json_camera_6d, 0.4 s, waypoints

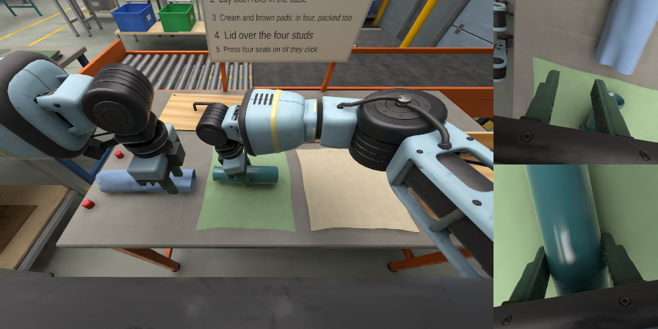R 6 33 540, 35 57 74, -3 80 -60, 54. L -165 38 404, 1 60 80, 0 -80 60, 36. Base. Head 0 53. Camera 477, 0 -60 -80
{"right": {"position": [0.006, 0.033, 0.540], "rotation": [0.936, -0.192, -0.295, -0.027, 0.796, -0.605], "gripper": 0.054}, "left": {"position": [-0.165, 0.038, 0.404], "rotation": [-1.000, 0.006, 0.008, 0.000, -0.803, 0.596], "gripper": 0.036}, "base": [0.000, 0.000, 0.000], "head": [0.001, 0.925]}

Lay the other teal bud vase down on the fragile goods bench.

{"right": {"position": [0.006, 0.034, 0.542], "rotation": [0.937, -0.188, -0.294, -0.029, 0.797, -0.603], "gripper": 0.048}, "left": {"position": [-0.165, 0.038, 0.404], "rotation": [-1.000, 0.004, 0.005, 0.000, -0.795, 0.607], "gripper": 0.036}, "base": [0.000, 0.000, 0.000], "head": [-0.007, 0.925]}
